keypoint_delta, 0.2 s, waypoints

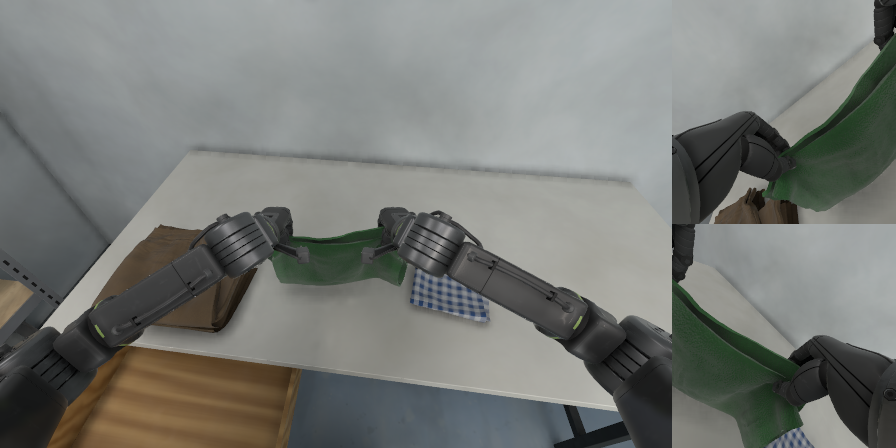R 94 455 398, -7 97 24, -7 -25 97, 4, tips 12 34 103, 16 51 105, 3 50 105, -11 44 103, -23 45 92. L -97 454 397, 7 97 25, -6 25 -97, 1, tips 13 -33 104, 16 -47 105, 3 -47 105, -11 -42 103, -23 -43 92. Base. Head 0 46. Camera 1452, 0 72 70, 100 0 0

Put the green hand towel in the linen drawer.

R503505446494499502494501494t504526485i501482494m500490495r500500500 L496505447508499500508501492t504471484i500517493m500508496r500500500l500499500 B500500500
